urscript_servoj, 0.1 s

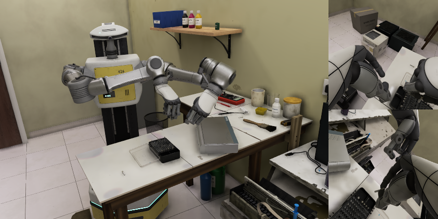R joints 94 10 -63 86 59 -90 62, 617 219 187, -4 -13 -99, 89 45 -9, 0, tips 18 39 122, 20 58 123, 7 48 70, -11 46 62. L joints 63 58 -29 80 105 -85 25, 697 272 205, -42 -50 -76, -88 42 20, 4, tips 17 -36 122, 19 -66 124, 7 -46 80, -11 -43 71. Torso joints 524. Base. Camera 1689 17 649, -92 15 -36, 19 98 -6
servoj([1.6339, 0.1687, -1.1050, 1.4935, 1.0342, -1.5682, 1.0870]) # right
rq_move(255) # right
set_thumb([0.018, 0.039, 0.122]) # right
set_index([0.020, 0.058, 0.123]) # right
set_middle([0.007, 0.048, 0.070]) # right
set_ring([-0.011, 0.046, 0.062]) # right
servoj([1.0979, 1.0095, -0.5030, 1.4043, 1.8260, -1.4894, 0.4396]) # left
rq_move(244) # left
set_thumb([0.017, -0.036, 0.122]) # left
set_index([0.019, -0.066, 0.124]) # left
set_middle([0.007, -0.046, 0.080]) # left
set_ring([-0.011, -0.043, 0.071]) # left
set_torso([0.524])
set_base([0.000, 0.000, 0.0000])

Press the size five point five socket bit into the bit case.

servoj([1.6534, 0.1322, -1.1593, 1.4324, 1.0590, -1.5756, 1.0940]) # right
set_thumb([0.017, 0.044, 0.120]) # right
set_index([0.020, 0.054, 0.122]) # right
servoj([1.2237, 0.9396, -0.5488, 1.2262, 1.7765, -1.6016, 0.1696]) # left
set_thumb([0.017, -0.036, 0.123]) # left
set_index([0.019, -0.065, 0.124]) # left
set_middle([0.007, -0.046, 0.079]) # left
set_torso([0.520])
set_base([0.000, 0.000, -0.0002])
